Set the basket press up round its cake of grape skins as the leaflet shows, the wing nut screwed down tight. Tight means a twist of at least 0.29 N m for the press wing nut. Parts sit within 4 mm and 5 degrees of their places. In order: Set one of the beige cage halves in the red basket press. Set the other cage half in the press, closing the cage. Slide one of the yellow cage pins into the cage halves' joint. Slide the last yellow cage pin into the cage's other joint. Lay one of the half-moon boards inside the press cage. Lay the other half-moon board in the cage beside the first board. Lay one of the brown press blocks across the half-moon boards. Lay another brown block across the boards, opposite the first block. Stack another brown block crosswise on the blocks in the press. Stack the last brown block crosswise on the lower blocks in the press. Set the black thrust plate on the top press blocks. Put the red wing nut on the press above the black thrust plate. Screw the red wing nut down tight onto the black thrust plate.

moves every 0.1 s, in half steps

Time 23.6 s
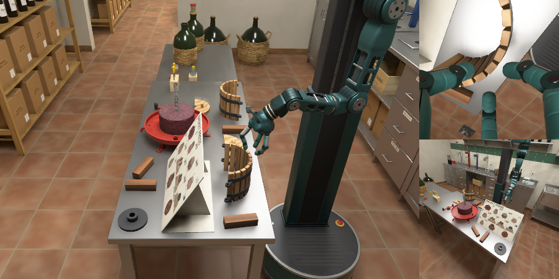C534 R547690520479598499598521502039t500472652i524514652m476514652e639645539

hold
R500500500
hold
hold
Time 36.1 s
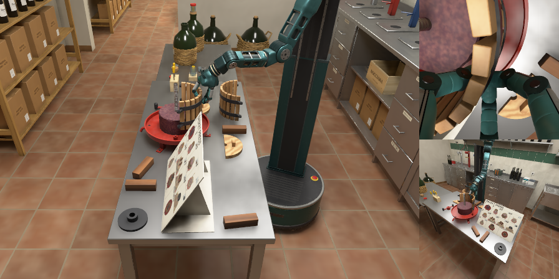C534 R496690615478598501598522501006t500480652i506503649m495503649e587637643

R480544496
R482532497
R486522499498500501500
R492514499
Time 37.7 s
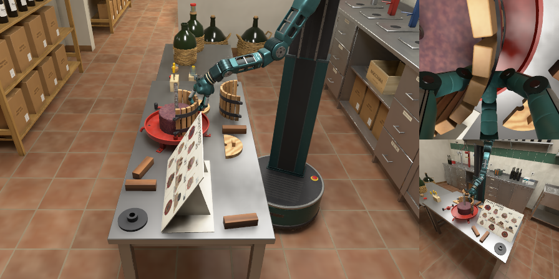C534 R492700615479598500598521500006t500480652i506503649m495503649e580633641

Rt500499500i501500500m499500500
Rt500499500i501501500m499501500
Rt500498500i501501500m499501500
Rt500498500i502501500m498501500
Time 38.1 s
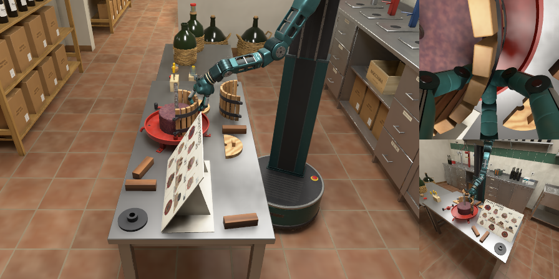C534 R492700615479598500598521500010t500477652i508504650m493504650e580633640

R501500502t500495500i506504501m493504501
Rt500492500i513507502m487508502
Rt500494500i513507502m487507502
Rt500499500m491505502
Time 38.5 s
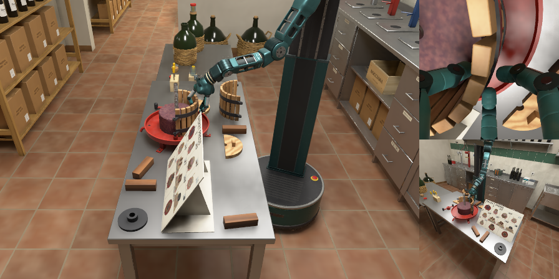C534 R492700615479598500598521500028t500470652i516509651m484509651e580633641

R500498500t500502500i505503501m495503501
R500482500t500503500
R502462499
R501444502
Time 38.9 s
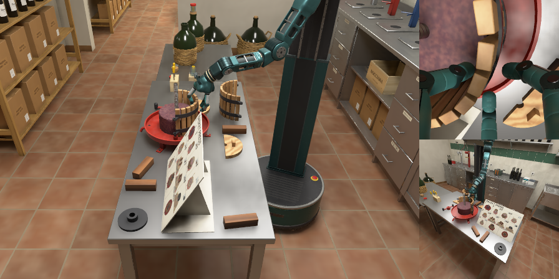C534 R492696615479598500598521500038t500472652i523513652m477513652e581634641

R500432500
R500424500
R500428500
R500454500
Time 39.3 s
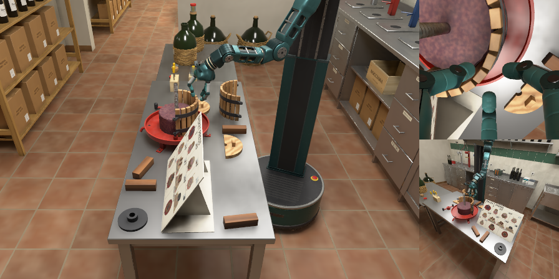C534 R492681615478598500598522500038t500472652i523513652m477513652e582634641

hold
hold
hold
hold
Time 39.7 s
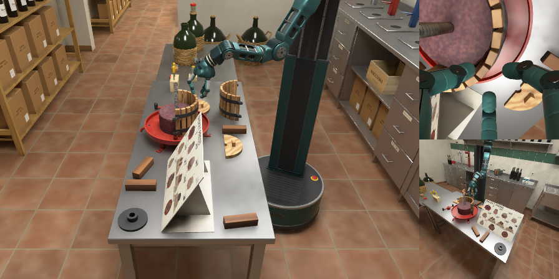C534 R492679615479598500598521500038t500472652i523513652m477513652e582634641

R523500477503492497500i501501500m499500500
R548500452505484493500
R569508436505480490500
R581516431505476488500
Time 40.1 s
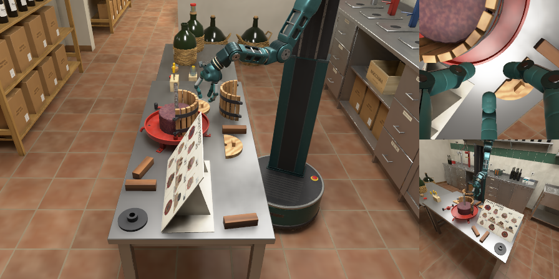C534 R503680604484599501598516512039t500472652i524514652m476514652e586635639

R585524430507474486500
R585526433504474486500
R586526435504474486500
R589524438504474486500
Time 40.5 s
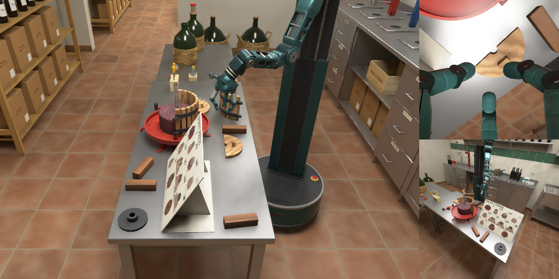C534 R522685590493600503595506532039t500472652i524514652m476514652e593637636

R592520438502472487500
R594514441502472487500
R596512445502470487500
R598510448502470487500
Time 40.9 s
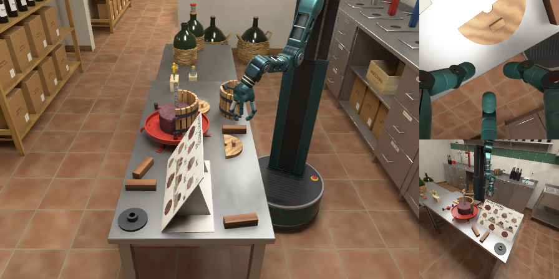C534 R543688577501600504586497552039t500472652i524514652m476514652e599639634

R601508451504470489500
R601504457502470490500
R590500463501472492500
R574498472501476492500
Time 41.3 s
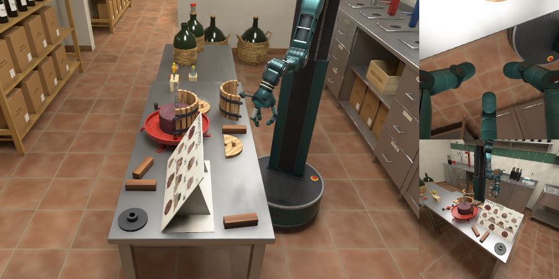C534 R561689569505600507574492567039t500472652i524514652m476514652e606640633

R542498484500486494500
hold
R500500500
hold
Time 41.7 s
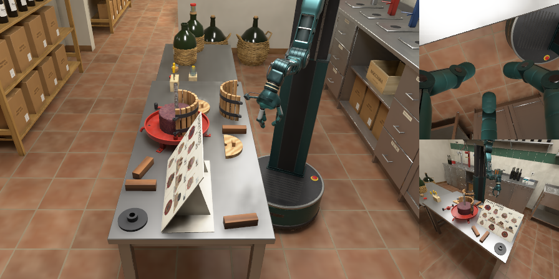C534 R567689567507599507569490572039t500472652i524514652m476514652e607640633

B499500499
B493500493
B481500481
B468501466
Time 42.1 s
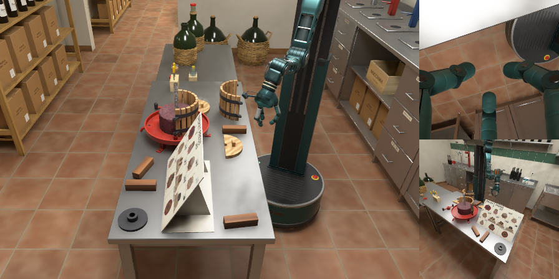C534 R565690573508599508572489569039t500472652i524514652m476514652e607640637

R501496510 B456502454
B446503445
B440503441
B438503438
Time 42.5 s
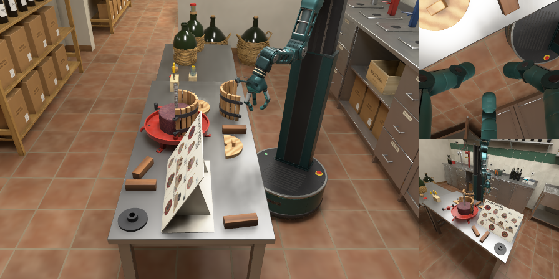C534 R559689604509599506581490558039t500472652i524514652m476514652e610640660

R502498499 B439503438
B443503440
B450503448
B460502459
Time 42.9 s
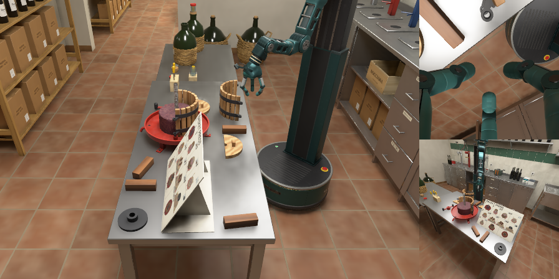C534 R558689639509599504590490542039t500472652i524514652m476514652e619640686

R499502496 B472501473
R499504493 B486501487
B498500492
B507500483
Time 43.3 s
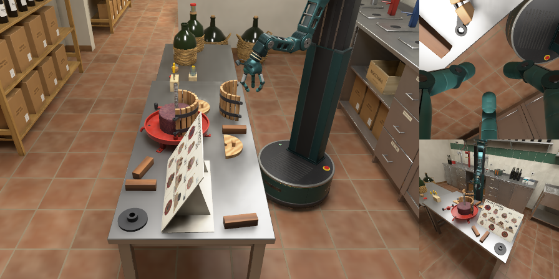C534 R559689650509600504592490537039t500472652i524514652m476514652e622640693

B514500465
B520499448
R497500503 B524499436
R497500503 B526499431
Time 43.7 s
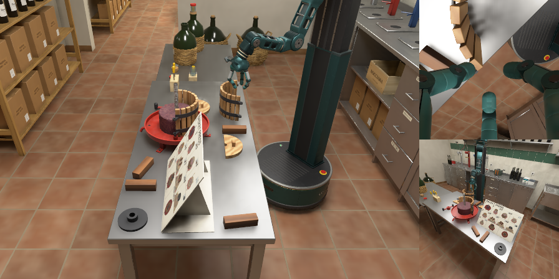C534 R542689661510599502597490522039t500472652i524514652m476514652e612640694

B526499432
B524499436
B521499445
B516499459
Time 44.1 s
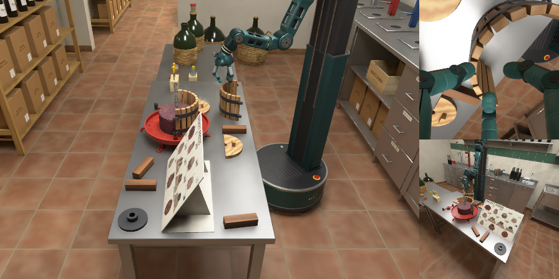C534 R526689674510599501599490506039t500472652i524514652m476514652e599640696

B509500476
R503498500
R506498498
hold
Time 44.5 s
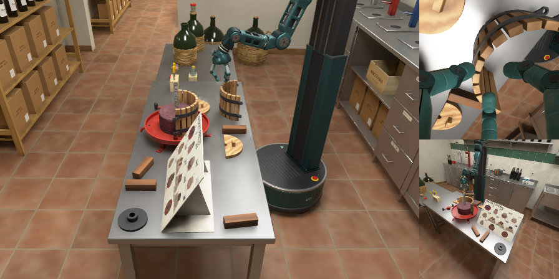C534 R523689679510599500599490502039t500472652i524514652m476514652e597640697

hold
hold
hold
hold
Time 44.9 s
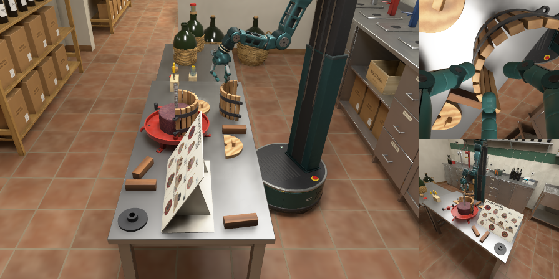C534 R522689679510599500599490502039t500472652i524514652m476514652e597640697

hold
hold
R501522502
R500546503
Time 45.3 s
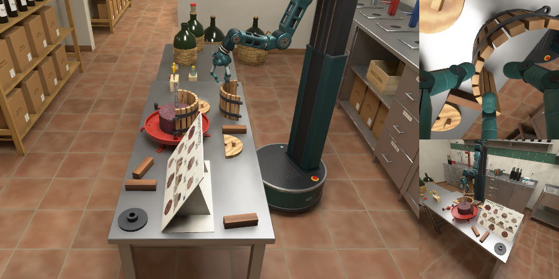C534 R523692679510599500599490502039t500472652i524514652m476514652e597640697

R501556504
R501556502
R501554502
R500550500
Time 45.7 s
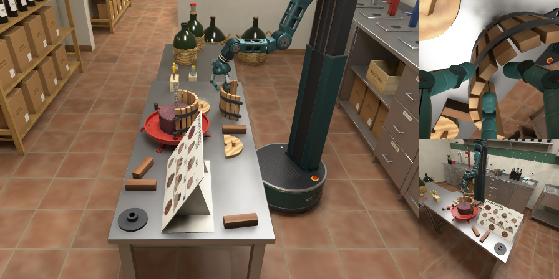C534 R523704679511599500599489502039t500472652i524514652m476514652e598641698

R500546500
R500542500
R500536500
R500526500
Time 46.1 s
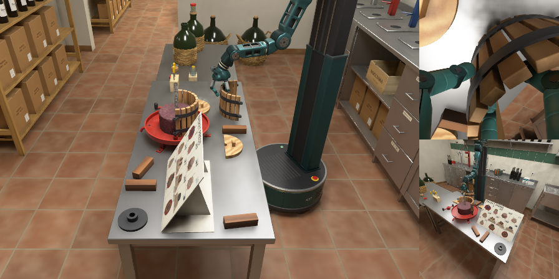C534 R523712679511599500599489502039t500472652i524514652m476514652e597640697

R500514500
hold
hold
Rt500503500i498499500m502499500
Rt500505500i496498500m504498500
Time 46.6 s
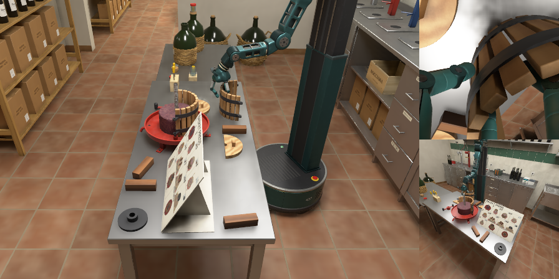C534 R523714679510599500599490502038t500473652i524514652m476514652e596640697

Rt500505500
Rt500505500i496498500m504498500
Rt500505500i496498500m504498500
Rt500499500i496498500m504498500
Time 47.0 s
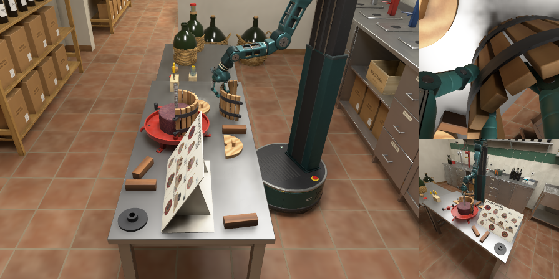C534 R523714679510599500599490502027t500478653i519511652m481511652e596640697

Rt500499499i496498500m504498500
Ri496498500m504498500
Ri496498500m504498500
Ri496498500m504498500
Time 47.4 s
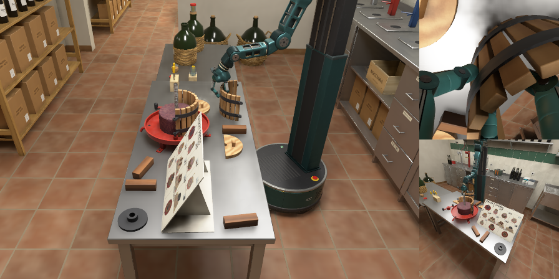C534 R523714679510599500599490502022t500477652i515509652m485508652e596640697

Rt500499500i496498500m504498500
R500500500i496497500m504497500
Rt500501500i499499499m501499499
Rt500511496i488493493m512493493
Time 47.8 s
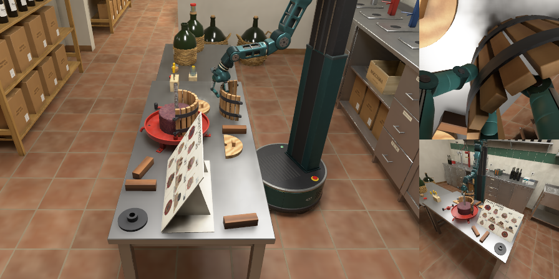C534 R523714679510599500599490502015t500476652i511506652m490506652e596640697

Rt500502500i498499500m502499500
Rt500504498i495497498m504497498
Rt500514494i485492490m514492490
Rt500523488i475486479m525486479
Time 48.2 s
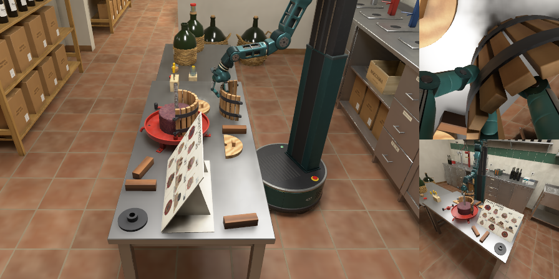C534 R523714679510599500599490502007t500479652i506503650m494503650e596640697

Rt500524488i475486479m525486479
Rt500523487i475486479m525486479
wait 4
R497496500
hold
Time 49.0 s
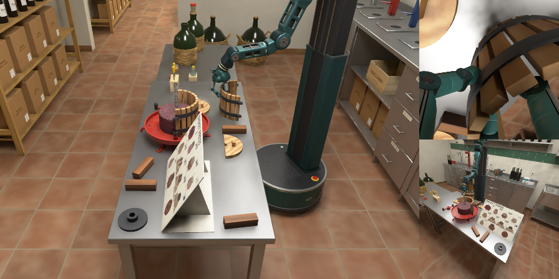C534 R523714679510599500599490502005t500480651i506503649m495503649e596640697

hold
hold
R500480500
R500462500
R500446500
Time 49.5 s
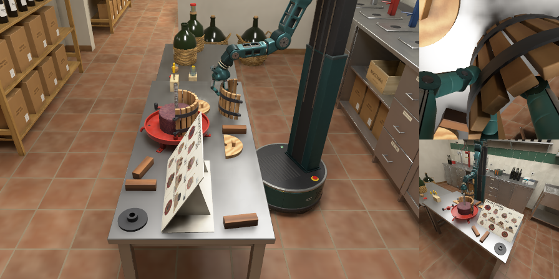C534 R522710679510600500599490502005t500480651i506503649m495503649e597640697

R503440500
R500456500
hold
R500496500
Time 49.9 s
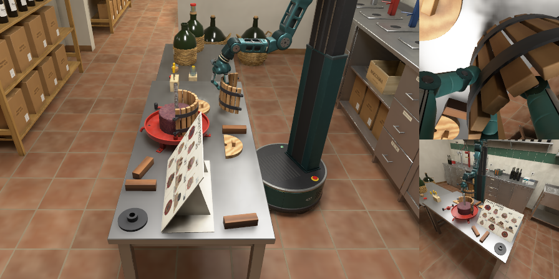C534 R523702679510600500600490502005t500480651i506503649m495503649e598641698

hold
R499492498
R486468493
R471438485503502500500
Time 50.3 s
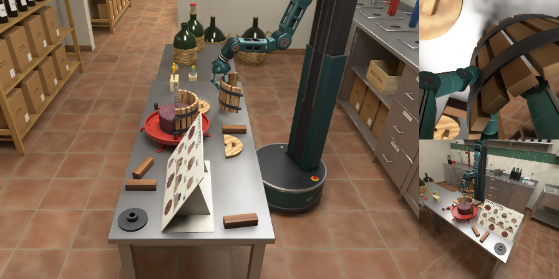C534 R522700679510599500599490502005t500480651i506503649m495503649e597640697

R459414478503502503500
R456402475504500505500
R455396476504500505500
R458394476502502506500
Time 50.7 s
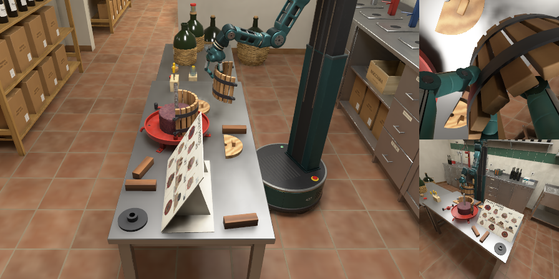C534 R512681674506600503600494501005t500480651i506503649m495503649e588636693

R459392478504502507500
R460392476504500507500
R462392478502500506500
R463392476501502507500
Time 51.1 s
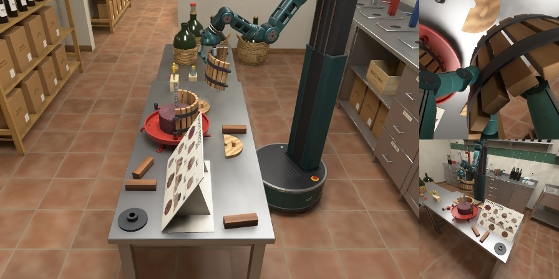C534 R503658669501600505600499500005t500480651i506503649m495503649e577628687

R462390478501502507500
R466394479501502504500
R471404483500502503500
R478420484500502503500
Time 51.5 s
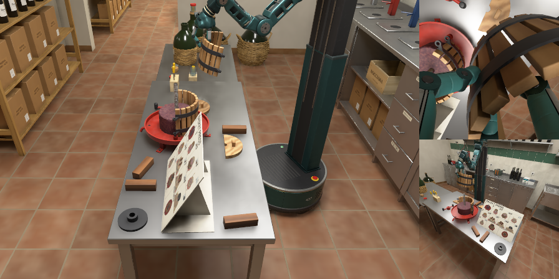C534 R496636664496600505600504499005t500480651i506503649m495503649e566617681

R488452492
hold
hold
hold
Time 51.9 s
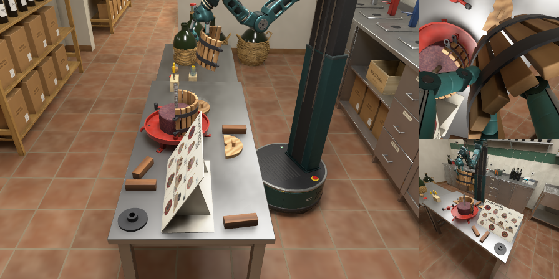C534 R494631663496600506600505498005t500480651i506503649m495503649e563613680

hold
hold
R503496500
R503498500
R503498500
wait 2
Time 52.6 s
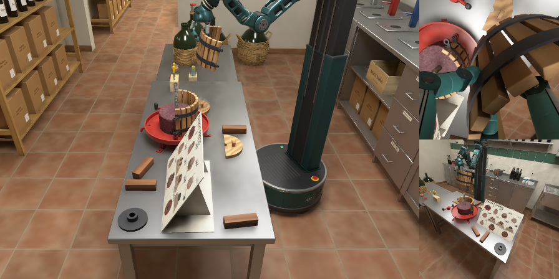C534 R494631663495600506600505498005t500480651i506503649m495503649e563614680

B504500504
B515500515
B531501529
R495502491 B544501540
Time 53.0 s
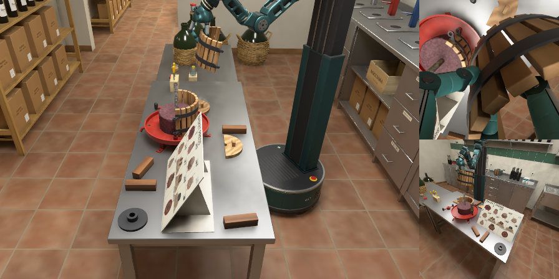C534 R493630654495600505600505503005t500480651i506503649m495503649e559614673

B553502547
R491504489 B555502551
B552502549
B544501541
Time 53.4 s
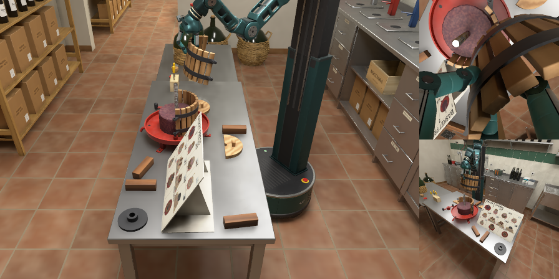C534 R480632619495600505598504518005t500480651i506503649m495503649e546614650

B531501529
B515500514
R506490513 B509500497
B519500481
